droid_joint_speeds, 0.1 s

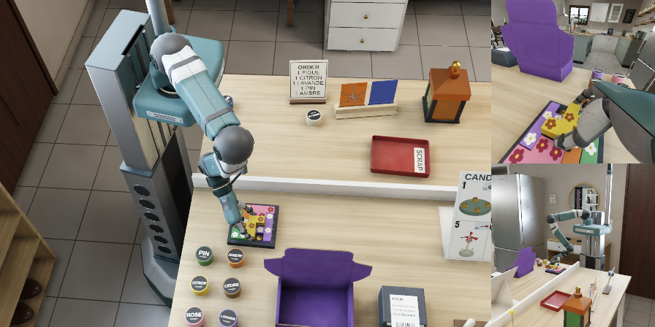R joints 42 91 127 -87 49, 322 -186 854, 56 11 -82, 19 -98 0, 48, tips 15 5 125, 15 92 126, 6 45 63. Torso joints 878. Base. Camera 648 -982 2373, -22 54 -81, 95 30 -6

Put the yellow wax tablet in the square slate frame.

[-0.03, 0.07, -0.05, -0.01, 0.02, 0.66, 0.000, 0.000, 0.000, 0.000, 0.000, 0.000, 0.000, 0.000, 0.000, 0.000, 0.000, 0.000, 0.00]
